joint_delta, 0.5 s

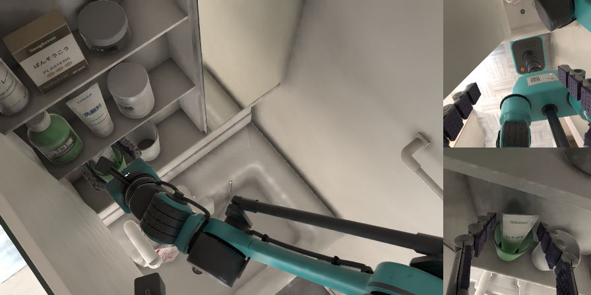R joints -22 42 141 -23 37 28, 749 44 1295, 83 8 -56, 9 -100 0, 68. L joints -14 -16 80 0 90 14, 351 101 1570, 0 0 -100, 0 -100 0, 116. Torso joints 483. Camera 370 47 2156, 27 -21 -94, -62 -79 0

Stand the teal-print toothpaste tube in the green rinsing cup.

R480415544475508531500 L499499499500500501500
